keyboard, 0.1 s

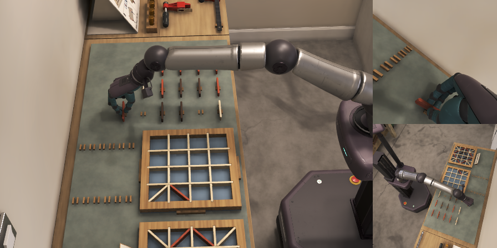R -224 1214 1080, -4 100 0, -100 -4 -3, 1, tips 15 39 124, 24 54 126, 6 55 125, -10 40 63, -21 40 57. Base. Camera 1254, -1 77 64, 100 2 0

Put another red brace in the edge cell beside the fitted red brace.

> d4 r8 s6 e1 x1
